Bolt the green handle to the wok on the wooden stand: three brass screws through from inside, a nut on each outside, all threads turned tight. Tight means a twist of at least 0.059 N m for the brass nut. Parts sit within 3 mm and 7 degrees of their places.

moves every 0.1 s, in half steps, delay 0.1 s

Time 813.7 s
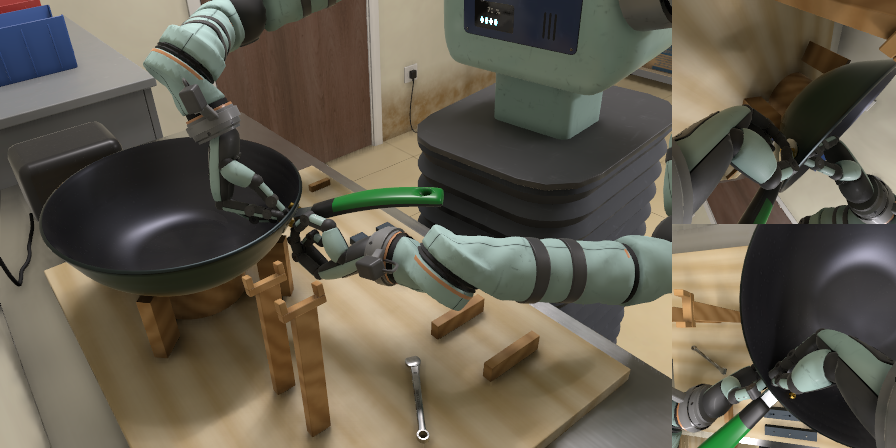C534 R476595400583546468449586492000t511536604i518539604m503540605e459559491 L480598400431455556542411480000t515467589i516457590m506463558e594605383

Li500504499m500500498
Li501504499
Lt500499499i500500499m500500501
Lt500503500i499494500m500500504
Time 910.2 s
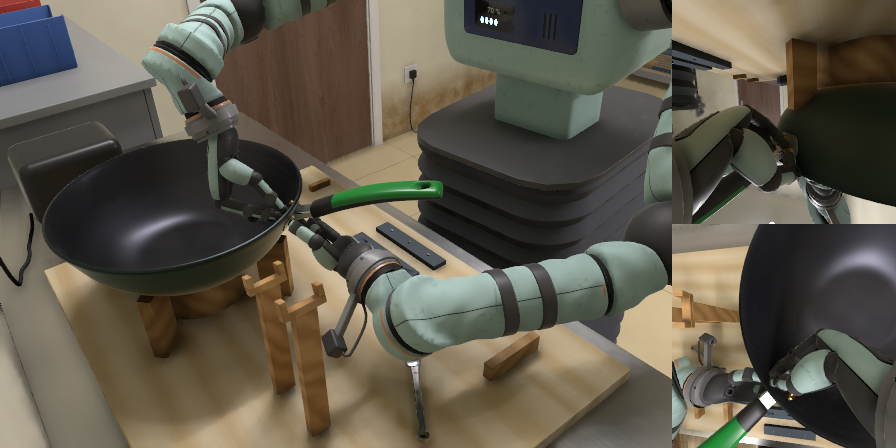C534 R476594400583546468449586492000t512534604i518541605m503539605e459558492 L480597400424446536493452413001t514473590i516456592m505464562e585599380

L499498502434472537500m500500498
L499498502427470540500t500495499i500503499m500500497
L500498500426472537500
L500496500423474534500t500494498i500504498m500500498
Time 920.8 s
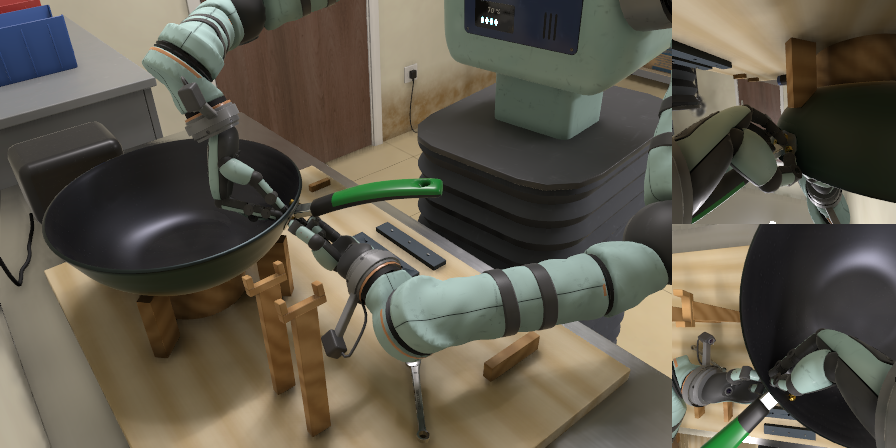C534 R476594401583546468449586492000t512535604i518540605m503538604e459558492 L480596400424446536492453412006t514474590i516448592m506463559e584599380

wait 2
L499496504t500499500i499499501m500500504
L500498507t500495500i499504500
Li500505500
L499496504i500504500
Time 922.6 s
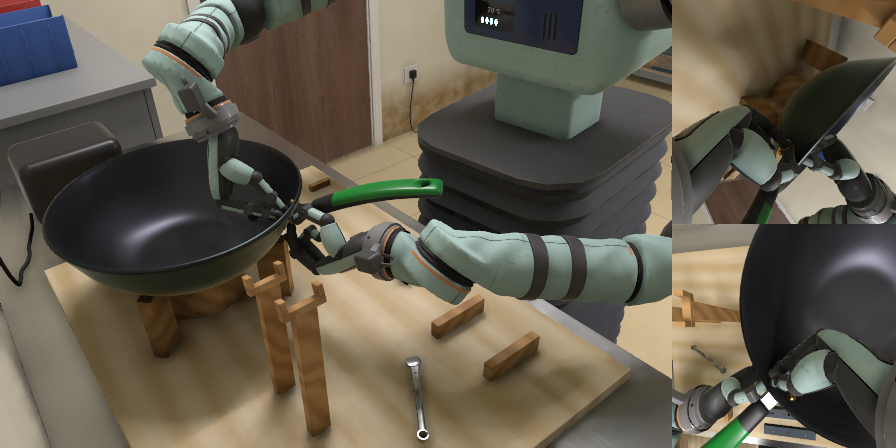C534 R476594401583546468449586492000t511535604i518540605m503538604e459558491 L480597401431455556542412480000t515470590i516454592m506463558e594602380

Lt500497499i501504498m500500499
Lt500499499i500501499
L500494503t500501500i500499500m500500501
L500494503507502498500t500502500i500498500m500500501
L500496503533512487500t500503500i500498500
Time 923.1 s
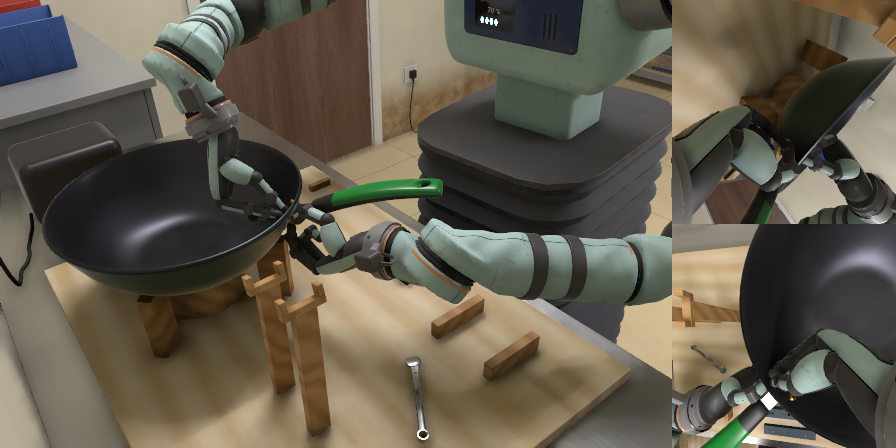C534 R476594401583546468449586492000t511535604i518540605m503538604e459558491 L480597401431455556542411480000t515471590i516453591m506463557e594602380

L502496504559522475500t500503500i500497500e474496505
L503496502571526466500t500503500i499496500
L502496501572528465500t500501500i499496501
L502496501571528463500i499496501m500500501
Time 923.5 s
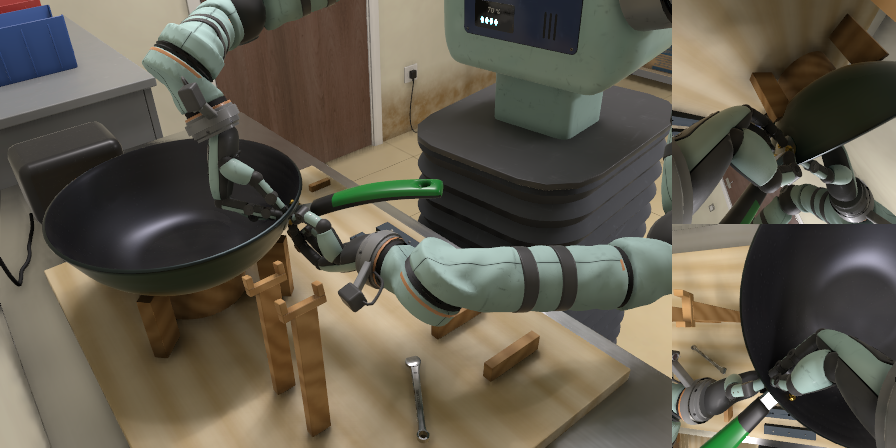C534 R476594400583546468449586492000t511535604i518540605m503538604e459558491 L480597401429447547522421443004t515474590i516451591m506463558e590601380

L502494501565528464500m500500502
L502492501540518478500
Li499497501
Li499497501
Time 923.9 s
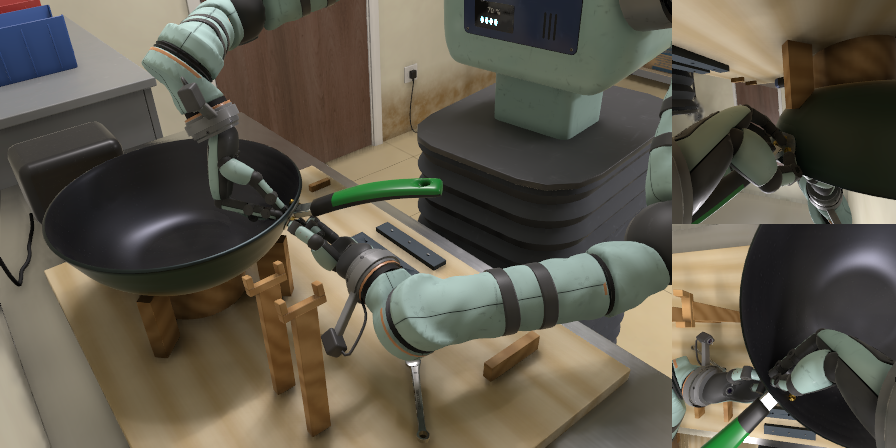C534 R476594400583546468449586492000t511535604i518540605m503538604e459558492 L480597400424446536493452412006t515474590i515449591m506463560e584598380

hold
Li499497502
hold
Li499497502
hold
hold
Li499497502
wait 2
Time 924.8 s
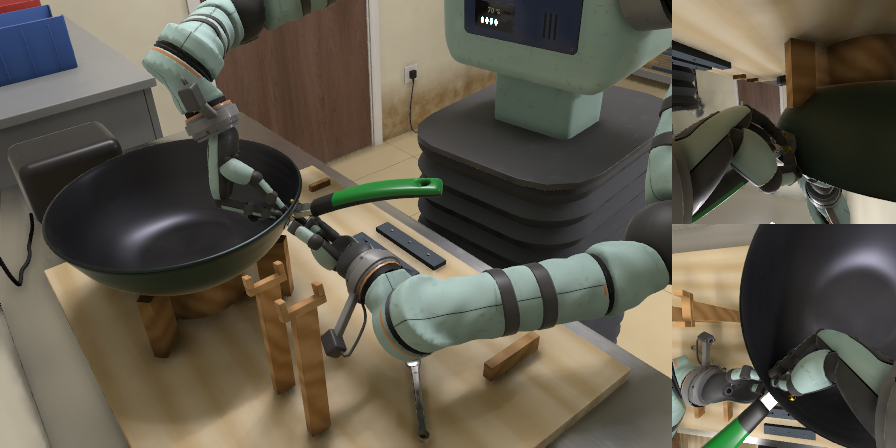C534 R476594401583546468449586492000t511535604i518540605m503538604e459558492 L480596400424446536492453412006t515474590i515448591m506463560e584598379

hold
L501498506t500497501i500502501m499500503
Lt500496501i501504501
Li501505500m500500502
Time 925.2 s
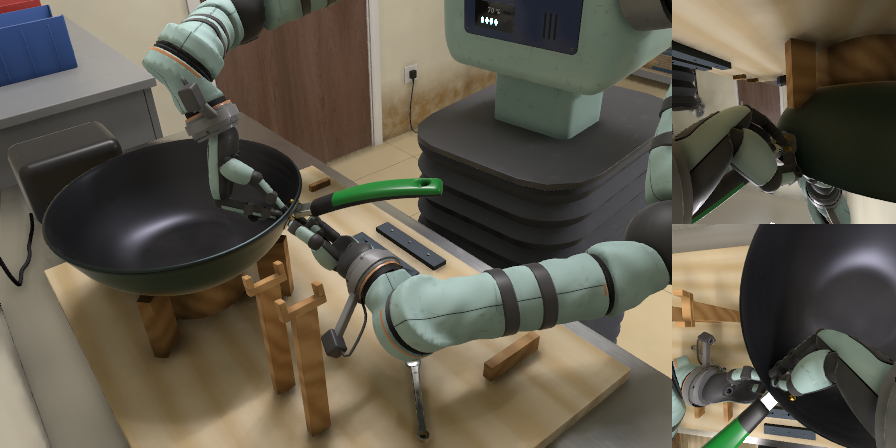C534 R476594401583546468449586492000t511535604i518540605m503538604e459558492 L480597400424446536492453412004t515473590i515449592m505464561e584598379

L499496504t500497500i501505500
Lt499502500i500505500
L500496503495496504500t500502500i500505500
L499498502469486517500t500498498i500502498
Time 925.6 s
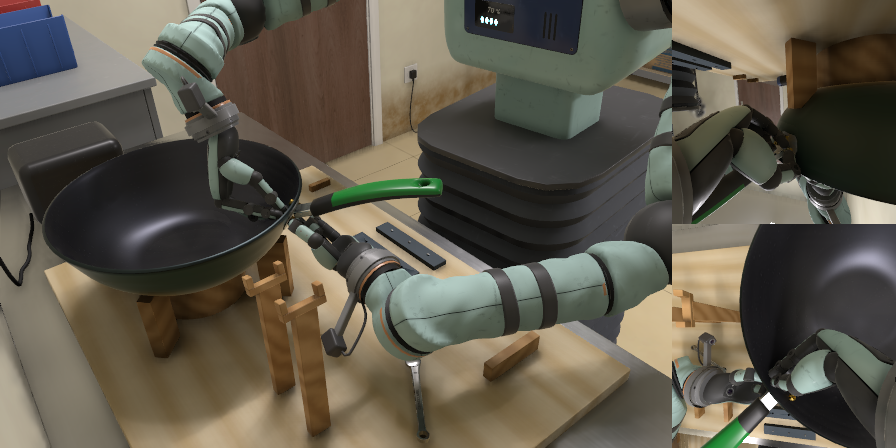C534 R476594401583546468449586492000t511535604i518540605m503538604e459558492 L480597400424446536492452412000t515472591i516454592m506464562e584598380

L499498502443476532500t501495498m500500498
L499498502431472538500t501493498i501502498m500500497
L500498500426472537500i501504499
L500498500425472536500m500500497e526512505
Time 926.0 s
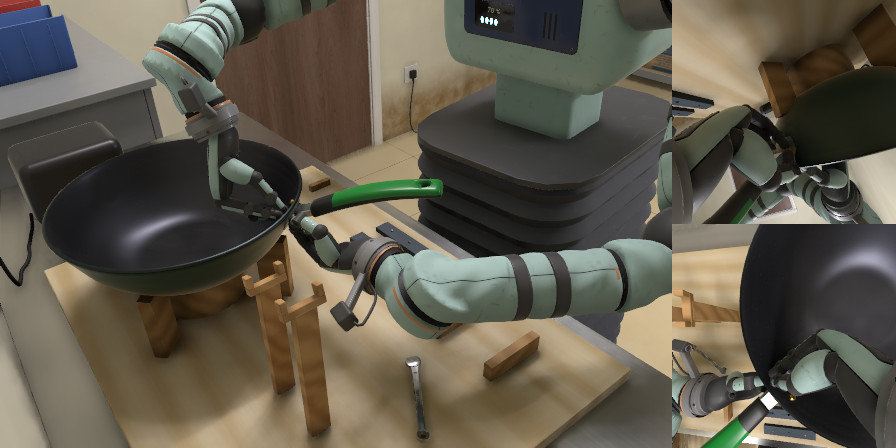C534 R476594401583546468449586492000t511535604i518540605m503538604e459558492 L480597401429447546520422440000t515471590i516454591m506463560e589600379

L500496500430474532500t501493498i501505498m500500497
L500496503457484520500
L500496503484494508500t501492496i501506496m500500498
hold
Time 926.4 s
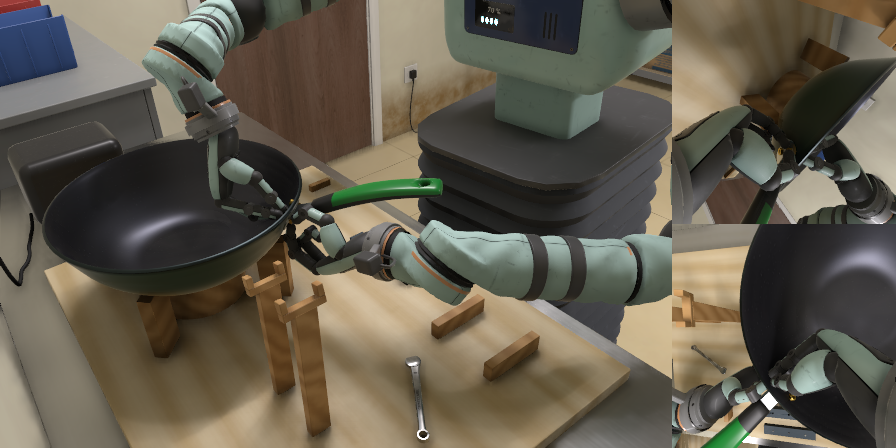C534 R476594401583546468449586492000t511535604i518540605m503538604e459558491 L480597401431454556542412481000t515471591i517455592m506463557e594602380

Lt501491495i500508496m500500498
Lt501493496i500506497
Lt500498499i500502499m500499500
L500494503t500501500i501500500m500500501
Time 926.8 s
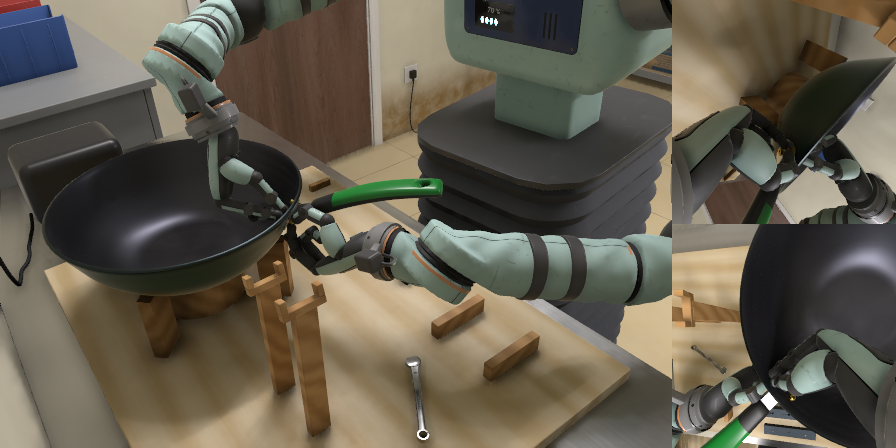C534 R476594401583546468449586492000t511535604i518540605m503537604e459558492 L480597401431454556543412481000t515471591i516455591m506463555e594602380

Li500498500
L502494501505502496500t500502500i500498500
L503496502534512486500t500503500i500497500
L502496504561522473500t501505500i501496500
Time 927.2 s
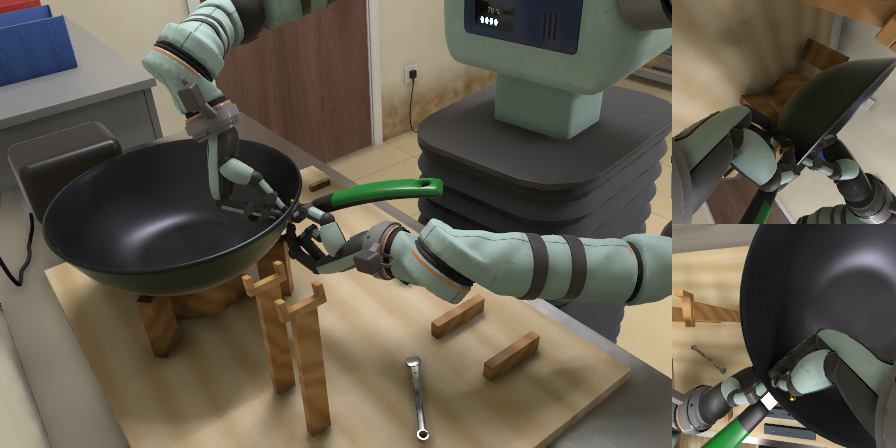C534 R476594401583546468449586492000t511535604i518540605m503538604e459558491 L480597401431452553537412469002t514472591i516452591m506463556e593602380

L500496503570526468500
L502496501572528465500t501504501
L503494500572528462500
L503494500565526464500e464494510
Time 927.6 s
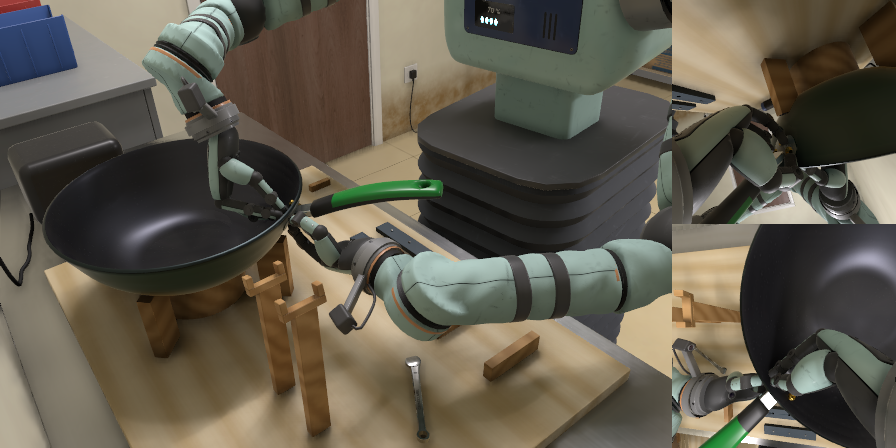C534 R476594400583546468449586492000t511535604i518540605m503538604e459558491 L480597400426446539504438422008t515477591i517450591m506463556e587599379

L502494504540518480500t500499500i500499501
L502494504512506494500t500498500
hold
L500496503500500500500
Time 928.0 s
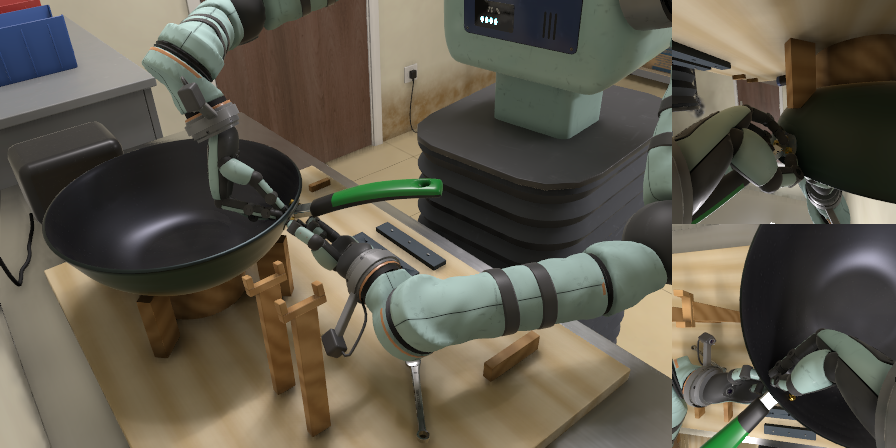C534 R476594400583546468449586492000t511535604i518540605m503538604e459558492 L480597400423446535492453412007t515476591i518450591m506463556e584599380

Li499499502
Li499498502
hold
Lt499496499i498502501m500500506
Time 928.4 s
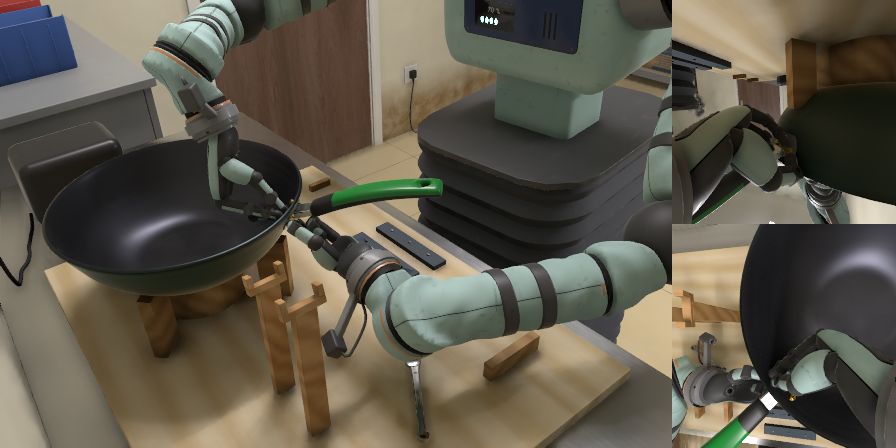C534 R476594400583546468449586492000t511535604i518540605m503538604e459558492 L480597400423446535492453412006t515475591i517450591m506463556e584599380

Lt500494499i499504501
L499496504
Lt500496500i500505500
Lt500500499i500501500
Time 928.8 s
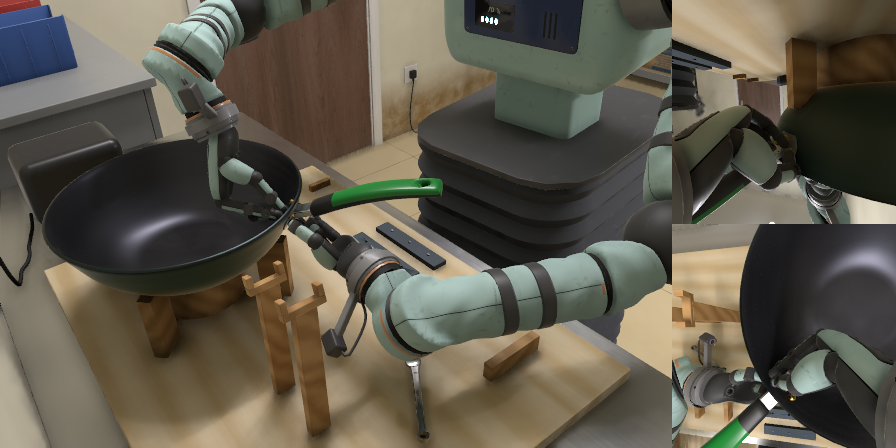C534 R476594401583546468449586492000t511535604i518540605m503538604e459558492 L480597400424446535492453412000t515471591i516454592m506463562e584599380

Lt500497498i500503498m500500499
L499496502490496507500m500500498
L499496502463484522500t501495498i501504498m500500497
L499498502439474534500
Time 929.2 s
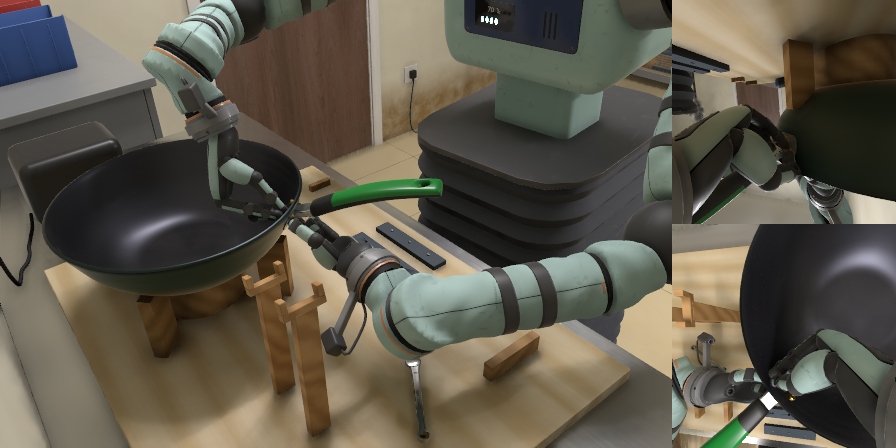C534 R476594401583546468449586492000t511535604i518540605m503538604e459558492 L480597400425446537496447415000t515471590i516455591m506463561e584599381

L499498502428470538500m500500498
L499498502425470538500
L500498500425472536500e526514505
L500496500433476529500t500493497i500504498m500500498
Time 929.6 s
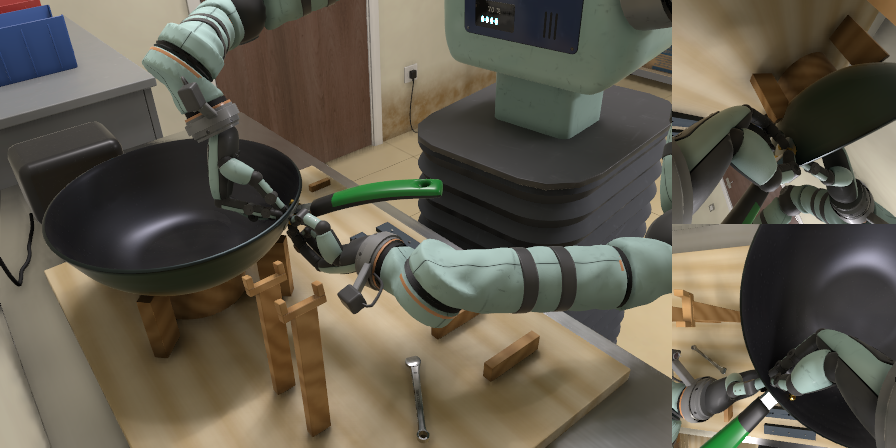C534 R476594401583546468449586492000t512535604i518540605m503538604e459558492 L480597401431450552534414462000t515472591i516455591m506463558e592602381

L500494500461486518500
L500494500487496507500t501492496i501505497m500500498
hold
L500496503t501491496i501507497m500500498
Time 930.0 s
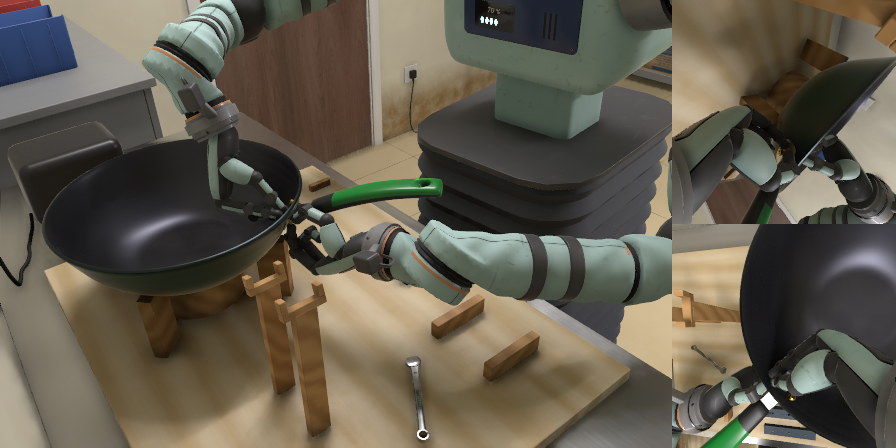C534 R476594400583546468449586492000t511535604i518540605m503538604e459558491 L480597401431454556542412480000t515471591i516455591m506463557e594603381

Lt501494497i501505498m500500499
L502494501t500499500i500501500m500500501
Lt500501500i500499500m500500501
Lt500502500i500498500
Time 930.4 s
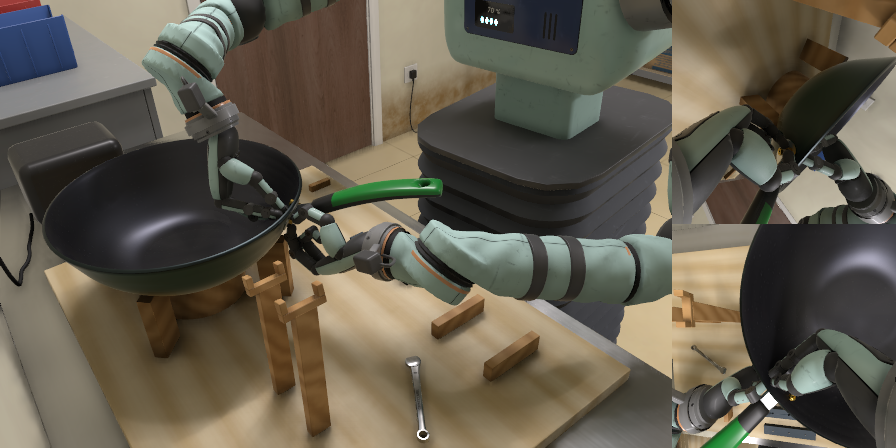C534 R476594400583546468449586492000t511535604i518540605m503538604e459558491 L480597401431454556542412480000t515471591i516454591m506463556e594603381

L500494503508502496500t500503500i500498500
L502496504538512484500t500503500i500497500
L503496502565522471500t500504500i499497500
L502496501573526468500t500504500
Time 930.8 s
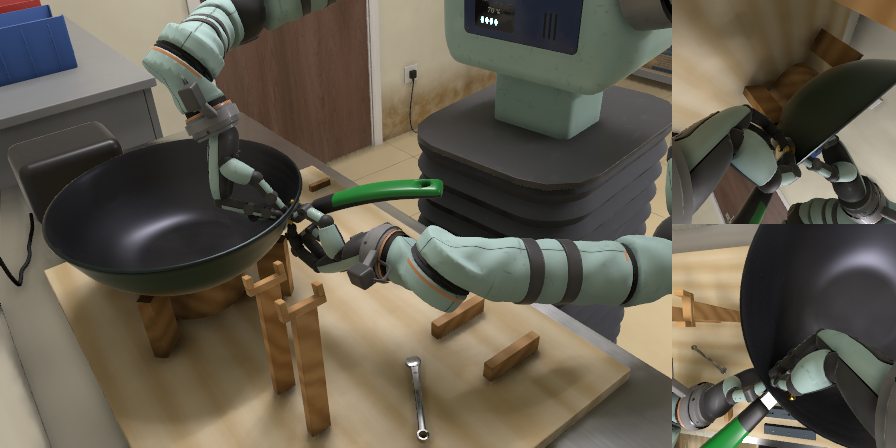C534 R476594401583546468449586492000t512535604i518540605m503538604e459558491 L480597401430448549529416453005t514474590i516451591m506463556e591602380

L502496501572528465500t500504500
L502494501571530463500t500500501i500498500m500500502
L502494501561526466500t500498501i499497501m500500503
L502494501535514481500t500497500
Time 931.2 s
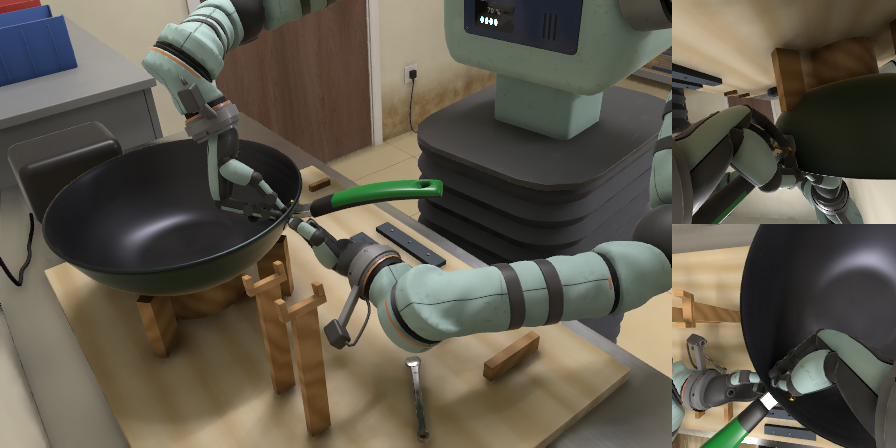C534 R476594400583546468449586492000t511535604i518540605m503538604e459558491 L480597400424446536495449414007t514476591i515450590m506463558e585599380

Li499497502
hold
hold
Li499497501
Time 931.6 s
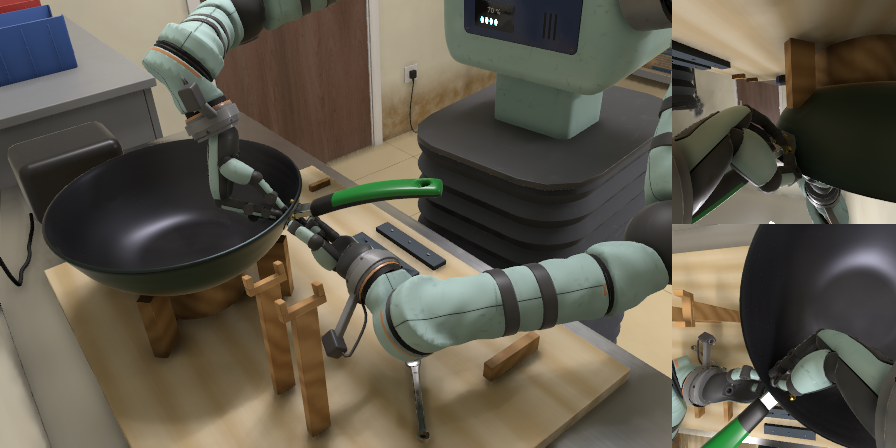C534 R476594401583546468449586492000t512535604i518540605m503538604e459558492 L480596400423446535493453412006t514474590i515449591m506463559e584599380

L501496506t500495500i500503501m499500503
Li500504501
L501496506
L499496504t500499500i500505500m500500501
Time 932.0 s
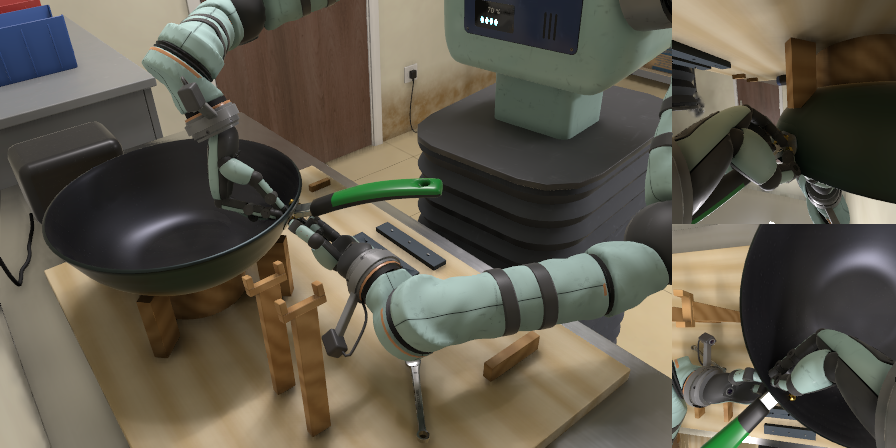C534 R476594401583546468449586492000t511535604i518540605m503538604e459558492 L480596400423446535493453412001t514471590i515451592m505464562e584599380

Lt500502500i500505500
hold
L499496504486494509500t501498499i501502499
L498496503456482524500t501495498i501502498m500500498
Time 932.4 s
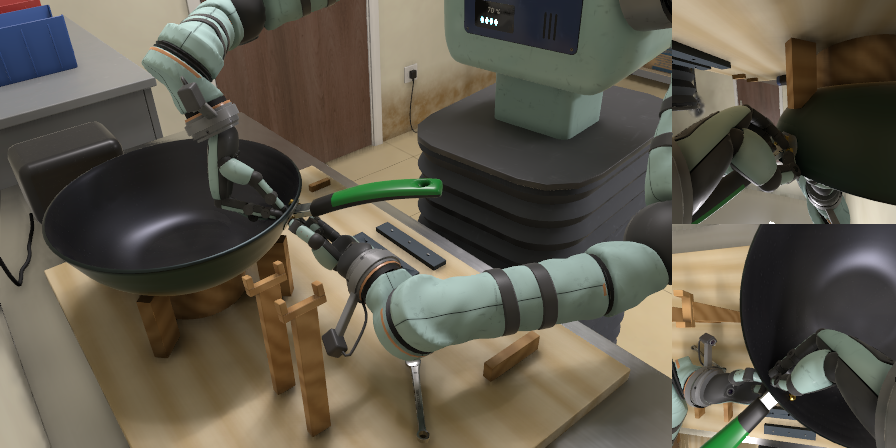C534 R476594400583546468449586492000t511535604i518540605m503538604e459558491 L480597401424446536495450414000t514472591i516455592m505464562e585599380

L499498502435474536500t501493498e524514505
L499498502428470538500i500503499m500500497
L499498502426470537500
L498496499422472536500t501494498i501504498m500500498
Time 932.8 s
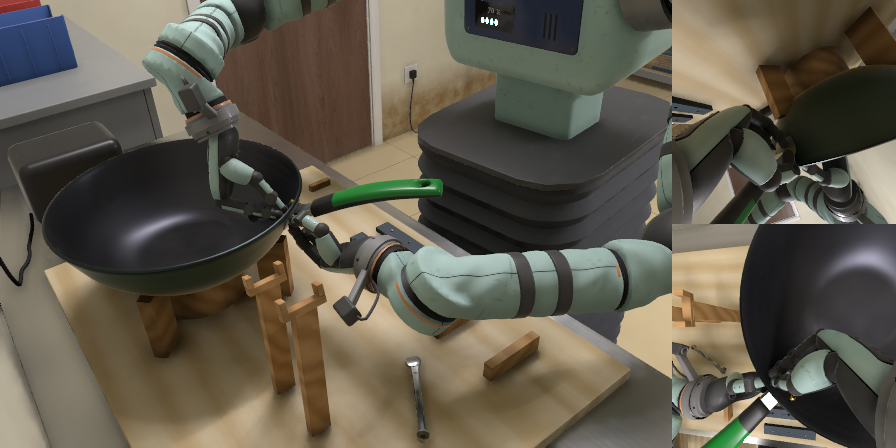C534 R476594401583546468449586492000t511535604i518540605m503538604e459558492 L480597401430448549527417451000t515471590i516454592m505464559e591602381

L499496502435478529500
L499496502468488516500t501493497i501506497m500500498
hold
Lt501491496i501507496m500500498
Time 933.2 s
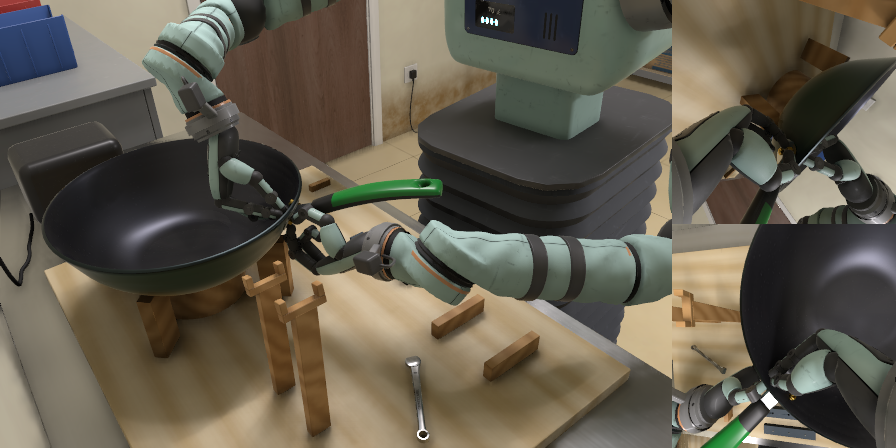C534 R476594401583546468449586492000t511535604i518540605m503538604e459558491 L480597401431454556542412479000t515471591i516454592m505464557e594603381

hold
L500494503497500500500t500495498i500504498
Lt500499500i499500500m500500501
L502492501t500501500i499499500
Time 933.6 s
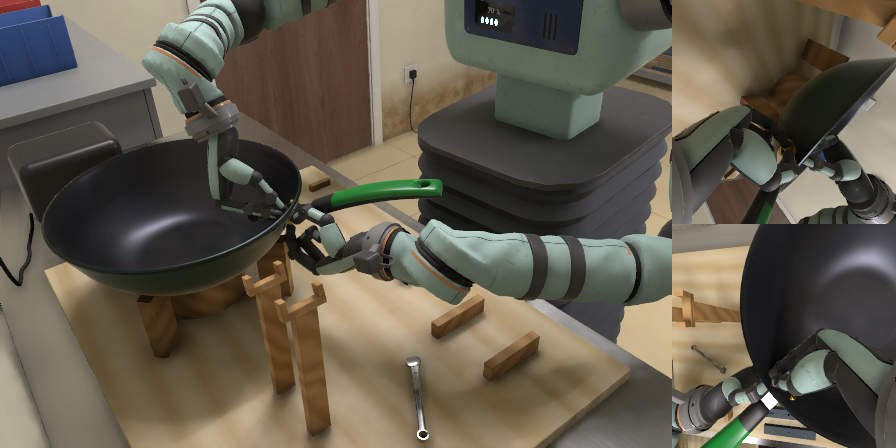C534 R476594401583546468449586492000t511535604i518540605m503538604e459558491 L480597401431455556541411480000t514471591i516454592m505464556e594603380

Lt501502500i500498500
L500494503514504495500t500503500i499497500
L500496503543514483500t500504500
L502496501566524473500t500505500i499496500
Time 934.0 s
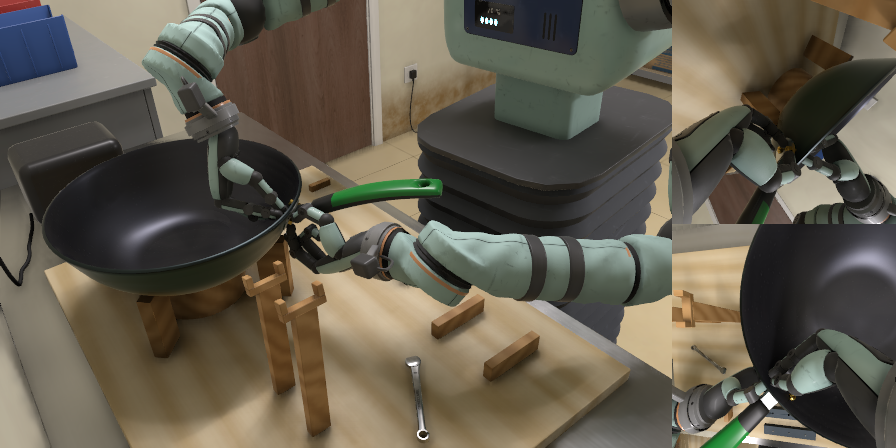C534 R476594401583546468449586492000t511535604i518540605m503538604e459558492 L480597401431452554537412470003t515473590i515452591m505464557e593602380

L502494501574526466500
L502494501571528463500
L503496502569530462500i500498501
L503494502556524470500t500499500
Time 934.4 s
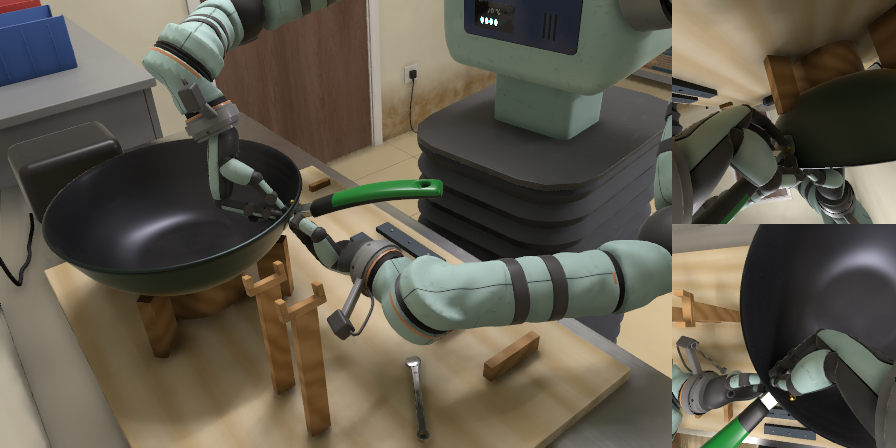C534 R476594400583546468449586492000t512535604i518540605m503538604e459558491 L480597400426445540505437423008t515477590i515450591m505464557e588600379

L502494501529512485500t500497500
L500494503i500498502
hold
hold
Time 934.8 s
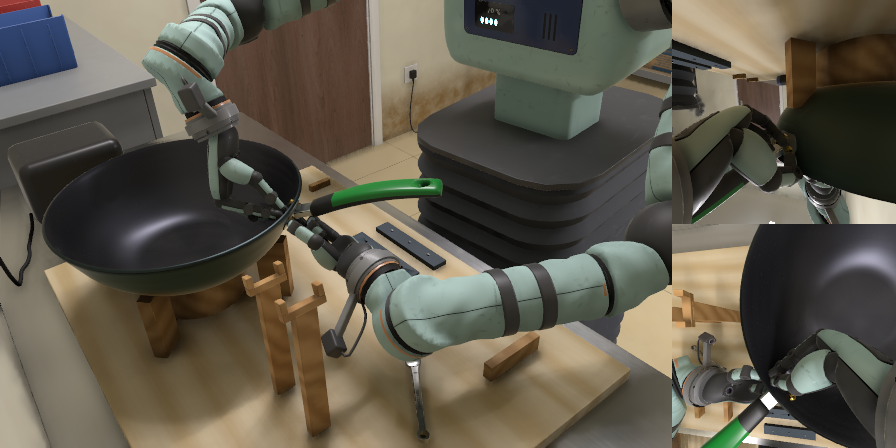C534 R476594401583546468449586492000t512535604i518540605m503538604e459558492 L480596400424446535492453412006t515474590i516449591m505464557e584598379

L499496504t500496500i500503501m500500505
L498498506i500504500
Lt500496500i500504500
Lt500501500i500504500
Li500504501
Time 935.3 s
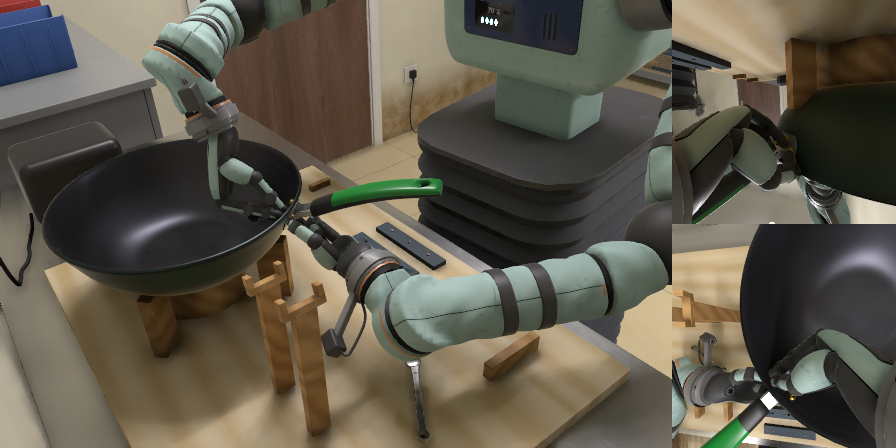C534 R476594401583546468449586492000t512535604i518540605m503538604e459558492 L480597400424446535492453412000t515471591i516453591m505464562e584599380

L500496503495496504500i500502501
L500496503469486517500t500496499i500501499
L499496502442476533500t500495498i500501498m500500498
L499498502428472538500t500494498i500503498e525514507
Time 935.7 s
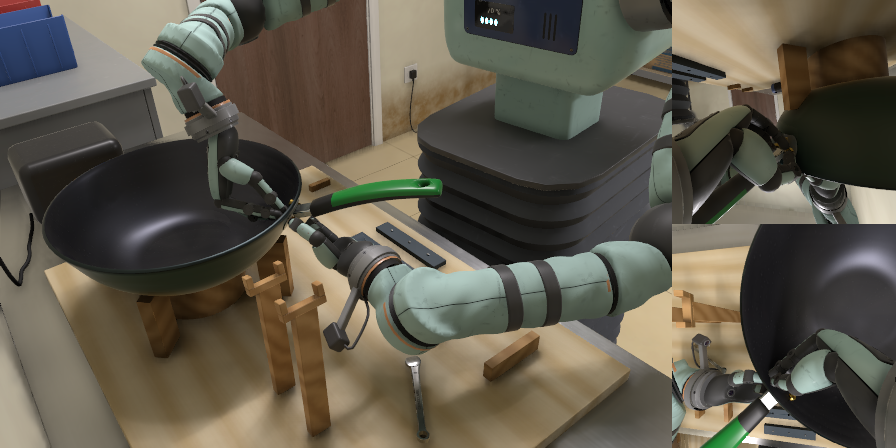C534 R476594401583546468449586492000t512535604i518540605m503538604e459558492 L480597401427445540507435424000t515472590i516454591m505464562e587600379

L499498502425470538500m500500497
L500496500424472537500i501504498
L500496500427474532500i501505498m500500498
L500496500454484520500t500494498i501506497m500500498
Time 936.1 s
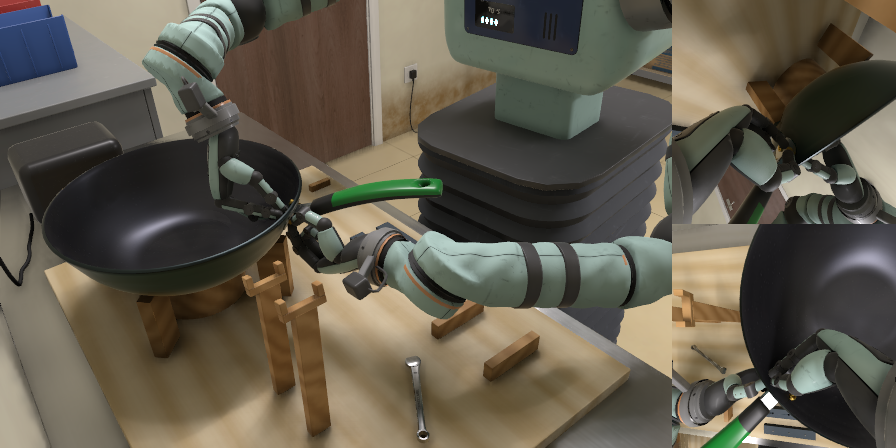C534 R476594401583546468449586492000t511535604i518540605m503538604e459558492 L480597401431453555538412473000t515471590i516454592m505464559e593602380

L499496502484494508500
hold
Lt501493498i502507496m500500498
L500494503t500494498i501505497
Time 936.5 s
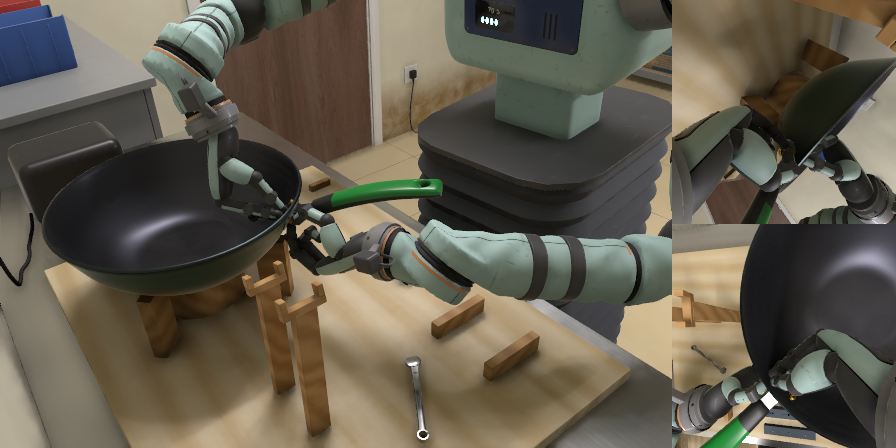C534 R476594401583546468449586492000t512535604i518540605m503538604e459558491 L480597401431455556542411480000t515471590i516455592m505464557e594602380

Lt500498499i500502499m500500499
Lt500501500i499500500m500500501
L500494503t500502500i499499500
L500494503504502498500t500503500i499498500
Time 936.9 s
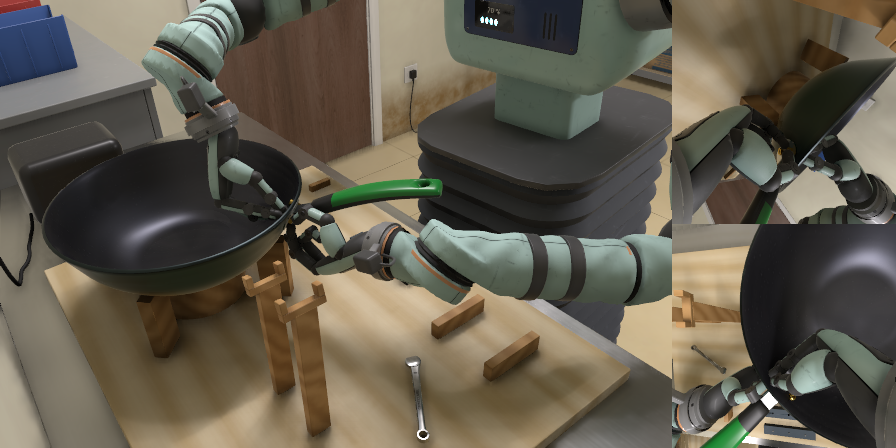C534 R476594401583546468449586492000t512535604i518540605m503538604e459558491 L480597401431455556542411480000t515471590i516454592m505464556e594602380

L500494503530510487500t500503500i499497500
L502496501559520475500t500503500i499495500
L502496501573526467500t500501500i499495501
L502494501572528465500i499496501
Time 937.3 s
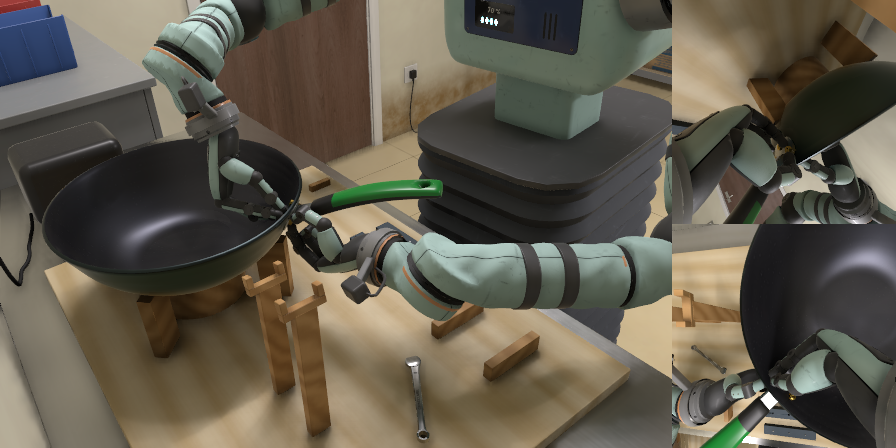C534 R476594400583546468449586492000t512535604i518540605m503538604e459558491 L480597401429447546522421443005t514474590i515450591m505463557e590601380

L503494502571528463500t500499500i499497501
L503494502567528465500
L500492503541518479500
L500494503
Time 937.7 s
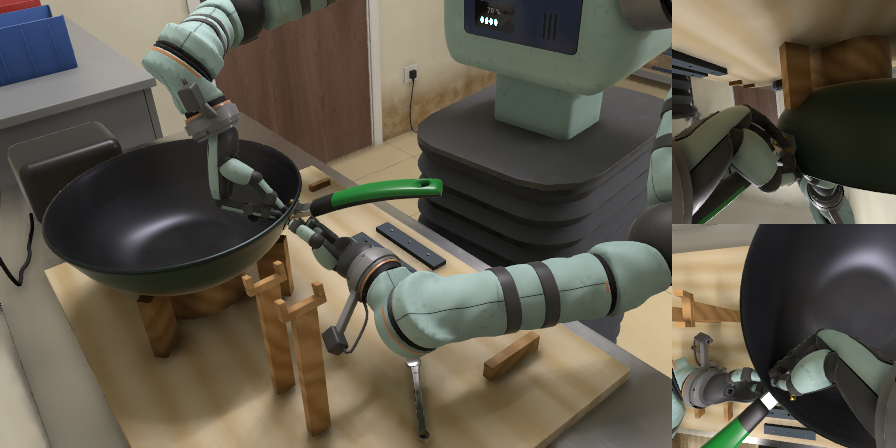C534 R476594401583546468449586492000t512535604i518540605m503538604e459558492 L480597400424446536494451413005t514474590i515449591m505463557e585599379

hold
hold
L499496504t500497501i500501501m500500505
Lt500495501i500504501
L499498504
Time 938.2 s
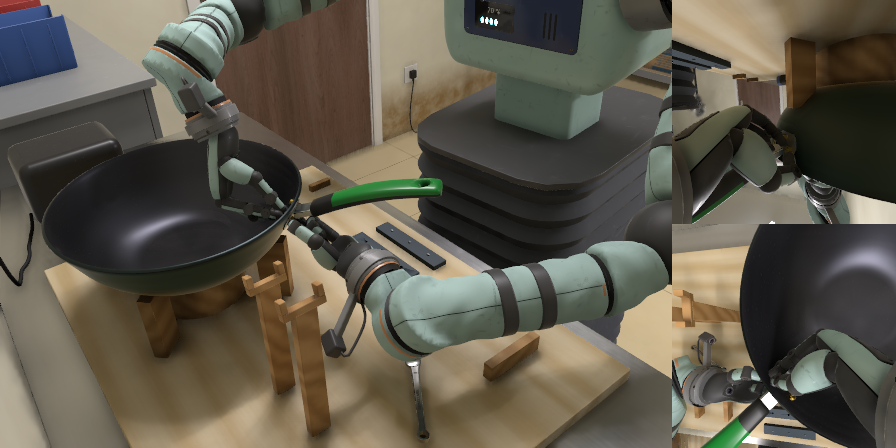C534 R476594401583546468449586492000t512535604i518540605m503538604e459558492 L480596400424446536492453412004t514473590i515450591m506464558e584598379

Lt500496500i500504501
Lt500501500i500505500
L500496503495496504500i501503499
L499496504469486517500t501497498i501503498
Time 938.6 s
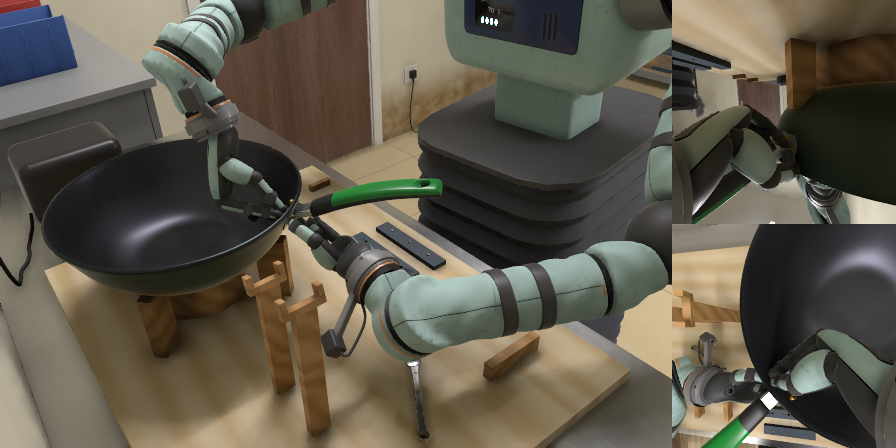C534 R476594401583546468449586492000t512535604i518540605m503538604e459558492 L480597400424446535492453412000t514470591i515454592m506464562e584598380

L499496502443476532500t501495497m500500498
L499498502428472538500t501494498i500502499
L500498500425470538500m500500497e528514506
L500496500425472536500
